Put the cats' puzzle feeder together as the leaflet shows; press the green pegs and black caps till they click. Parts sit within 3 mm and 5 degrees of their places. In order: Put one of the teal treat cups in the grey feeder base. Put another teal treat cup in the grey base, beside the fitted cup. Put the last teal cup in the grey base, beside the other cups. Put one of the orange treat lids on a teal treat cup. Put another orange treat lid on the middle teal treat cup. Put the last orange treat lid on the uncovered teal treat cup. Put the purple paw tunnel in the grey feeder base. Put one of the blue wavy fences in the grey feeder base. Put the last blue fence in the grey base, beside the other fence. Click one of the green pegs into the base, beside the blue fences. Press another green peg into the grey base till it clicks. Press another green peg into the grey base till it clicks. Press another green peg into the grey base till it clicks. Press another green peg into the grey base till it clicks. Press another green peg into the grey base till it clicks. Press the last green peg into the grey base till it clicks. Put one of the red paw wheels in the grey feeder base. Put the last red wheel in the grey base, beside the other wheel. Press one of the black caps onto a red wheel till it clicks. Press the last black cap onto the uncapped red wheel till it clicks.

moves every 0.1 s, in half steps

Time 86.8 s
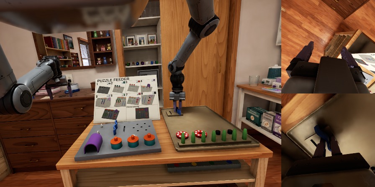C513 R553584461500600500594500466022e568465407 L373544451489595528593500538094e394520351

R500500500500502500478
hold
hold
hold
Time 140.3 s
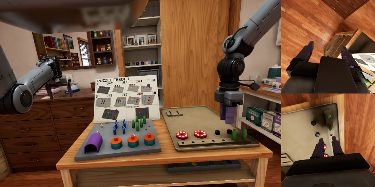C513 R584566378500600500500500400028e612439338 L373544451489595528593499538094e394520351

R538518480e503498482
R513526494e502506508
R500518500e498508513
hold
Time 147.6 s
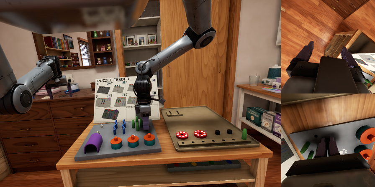C513 R499582407500600500506500400014e563476405 L373544451489595528593500538094e394520351

hold
hold
hold
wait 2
R500484500
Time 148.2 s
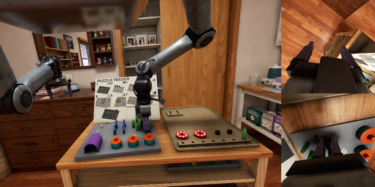C513 R499582407500600500506500400023e563476405 L373544451489595528593500538094e394520351

R500462500
R508440498
R521430493
R552444484e556458485
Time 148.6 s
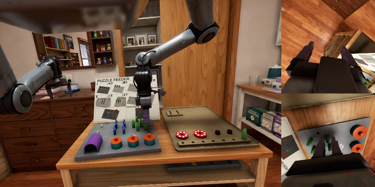C513 R501570406500600500506500400023e568470405 L373544451489595528593499538094e394520351

R584468474
R601486468500502500500
R603496468500504500505
R601500466
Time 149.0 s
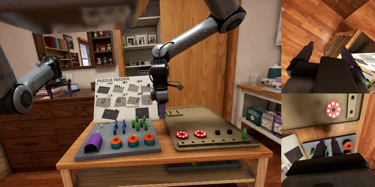C513 R521566400500600500505500400023e587463393 L373544451489595528593499538094e394520351

R601502468
R603502468498502501500
R603500468
R601500468500502500500
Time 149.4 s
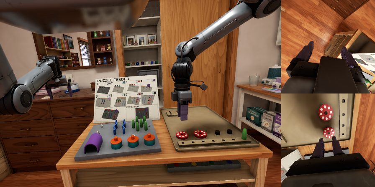C513 R544566393500600500504500400028e603455372 L373544451489595528593499538094e394520351

R601500468
R603500468500502500500
R603500468
R601500468500502500500
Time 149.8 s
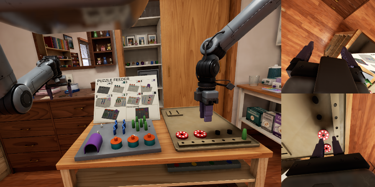C513 R566566385500600500502500400028e611446351 L373544451489595528593499538094e394520351

R602500470
R601500468502502499500e506470431 Le500498500
R599500469e502474441
R588504472500502500500e501482456
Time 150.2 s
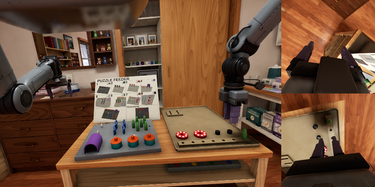C513 R589566379500600500501500400028e612439336 L373544451489595528593499538094e394520351

R574510477
R543518489500502500500
R515524495
R502518499
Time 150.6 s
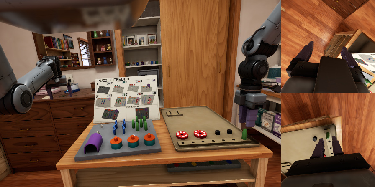C513 R599569375499600500500500400028e612438334 L373544451489595528593499538094e394520351

hold
hold
R499500503
R499502503
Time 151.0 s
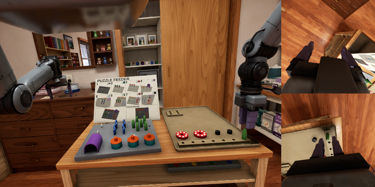C513 R600570375500600500500500400028e612438335 L373544451489595528593500538094e394520351

R499516503
R499530503
R499544503
R498552501
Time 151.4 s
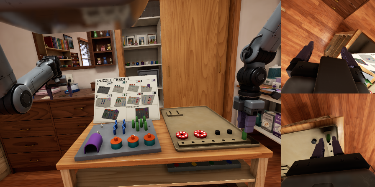C513 R599577376500600500500500400028e612442341 L373544451489595528593500538094e394520351

R499542498
R499528498
R502514499
hold
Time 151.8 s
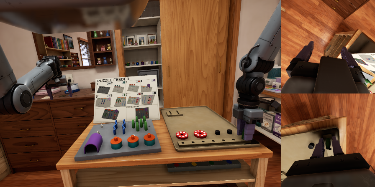C513 R599584376500600500500500400028e611445346 L373544451489595528593500538094e394520351

hold
R500500500500500500480
hold
R500500500
hold
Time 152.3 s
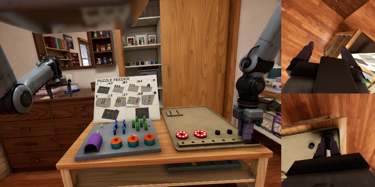C513 R599584376500600500500500400015e611445346 L373544451489595528593500538094e394520351

hold
hold
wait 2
R500484500
R500462500
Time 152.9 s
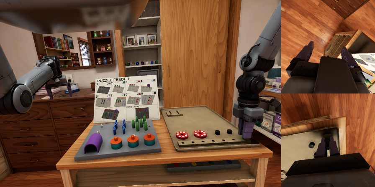C513 R599581376500600500500500400014e612444345 L373544451489595528593500538094e394520351

R499440503
R491428505
R463432516
R433448527500498500500
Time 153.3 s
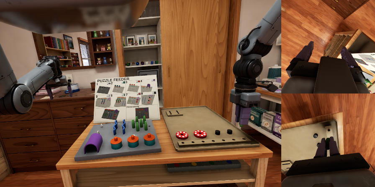C513 R594566378500600500500500400014e612438335 L373544451489596528593499538094e394520351

R413472538
R404492541
R402500541498498501500
R402500541
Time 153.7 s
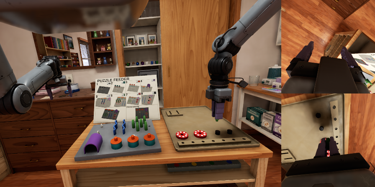C513 R573564387500600500501500400014e612443345 L373544451489595528593500538094e394520351

R402500541500498500500
R402500541e478534591
R402500541500498500500
R404500543500496500500
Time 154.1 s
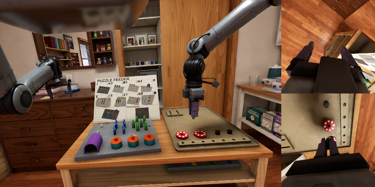C513 R551564396500600500503500400014e607451365 L373544451489595528593500538094e394520351

R403502539
R403500539500498500500
R403500539
R404500541500498500500e429524587
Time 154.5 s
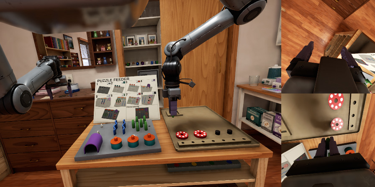C513 R530564405500600500504500400014e594458386 L373544451489595528593500538094e394520351

R404500541e421520583
R404502543500498500500
R407512538
R414526533500498500500
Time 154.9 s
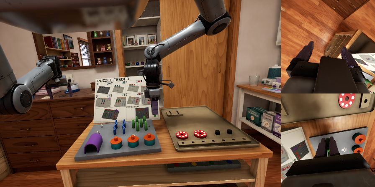C513 R509566414500600500506500400014e576463402 L373544451489595528593500538094e394520351

R444548522
R474562512
R495554504
R500536500
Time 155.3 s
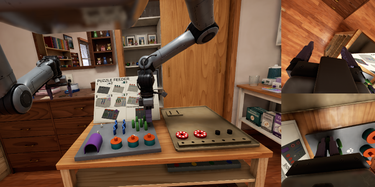C513 R503578416500600500506500400014e566471405 L373544451489595528593500538094e394520351

R500518500
hold
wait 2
R500500500
R500502500
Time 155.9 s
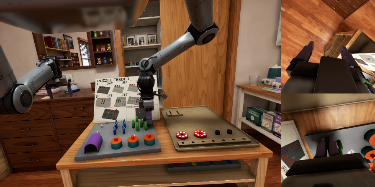C513 R503579416500600500506500400014e566472405 L373544451489595528593500538094e394520351

R500506500
R500510500
R500512500e496500501
R500512500e496500501
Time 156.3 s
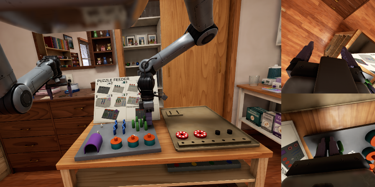C513 R503581416500600500507500400014e566473405 L373544451489595528593499538094e394520351

R500514500e498504501
R500516500
R500516500
R500506500
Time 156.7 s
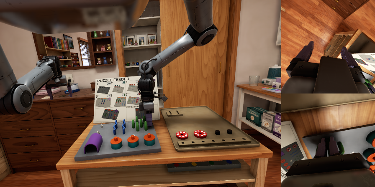C513 R503582416500600500507500400014e565473405 L373544451489595528593500538094e394520351

R500500500
hold
hold
R500500500500500500510
R500500500500500500509
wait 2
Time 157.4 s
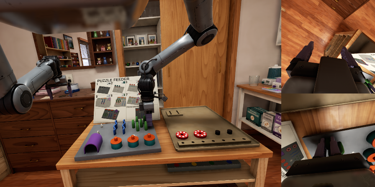C513 R503582416500600500507500400023e565473405 L373544451489595528593500538094e394520351

hold
hold
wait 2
R500482500
R504460499
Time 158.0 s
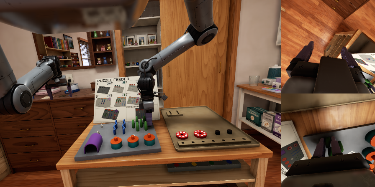C513 R503580416500600500507500400023e566473405 L373544451489595528593500538094e394520351

R516442491
R533436479
R561454462500502500500
R584482446500506500500e580472448
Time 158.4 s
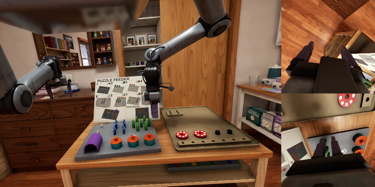C513 R513568410500600500505500400023e576466401 L373544451489595528593499538094e394520351

R594496439500506500500
R593500442500506500540
R593508442500506500540
R585518444498504501540
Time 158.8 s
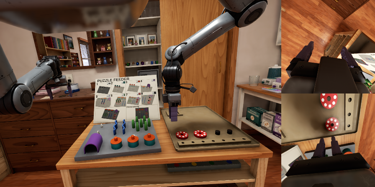C513 R534569397500600500501500400023e594461385 L373544451489595528593499538094e394520351

R561542460498502501540
R533562479500502500540
R512558492500500500534
R504540499
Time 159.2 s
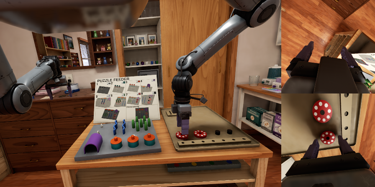C513 R540581392500600500500500400063e598463378 L373544451489595528593500538094e394520351

R501518502e492506509
R500504500e496498508
hold
hold
hold
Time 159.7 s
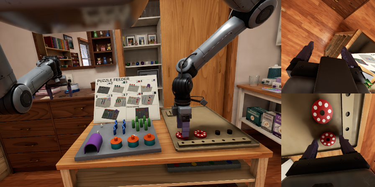C513 R541582392500600500500500400070e597463379 L373544451489595528593500538094e394520351

hold
R498512501
R496522501
R496524501
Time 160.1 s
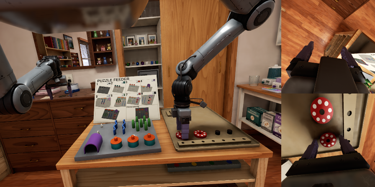C513 R540585393500600500500500400070e596465380 L373544451489595528593500538094e394520351

R498518501
R500510500
hold
hold
R502500499500500500477
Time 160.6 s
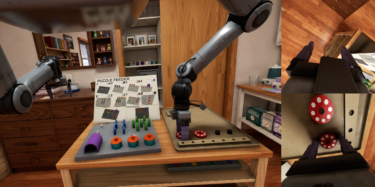C513 R540587393500600500500500400070e595466380 L373544451489595528593500538094e394520351

hold
hold
hold
hold
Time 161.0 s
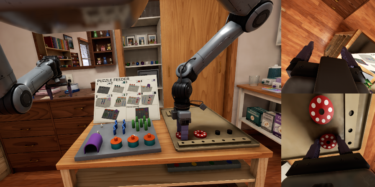C513 R540587393500600500500500400055e595466380 L373544451489595528593500538094e394520351

hold
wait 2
R498484501500500500490
R498464501
R500442500
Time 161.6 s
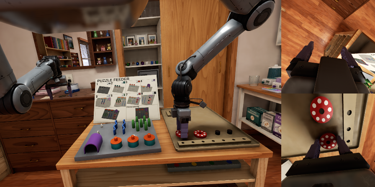C513 R540584393500600500500500400055e596464379 L373544451489595528593500538094e394520351

R492428502
R468430510
R437442520
R414468525e444514574
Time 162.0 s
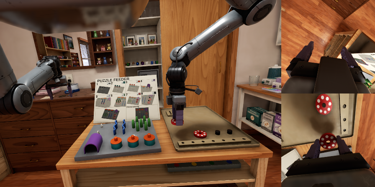C513 R533569395500600500500500400055e596461382 L373544451489595528593499538094e394520351

R402490529499498498500e421524590
R400500529500496500500e413528582
R400500527
R400500527500498500500
